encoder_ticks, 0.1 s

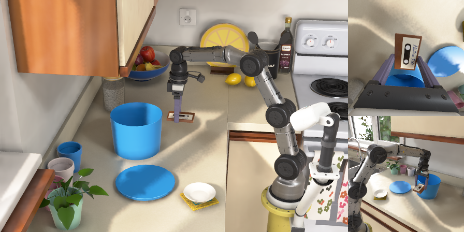R joints 28 17 9 76 1 76 -27, 406 -209 158, 2 0 -100, 2 100 0, 63. Camera 244 1577 1101, 9 -88 -47, -99 -10 1
2362,2244,2156,2914,2055,2915,1743,63

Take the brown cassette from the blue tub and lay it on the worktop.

2365,2235,2205,2977,2051,2821,1740,50
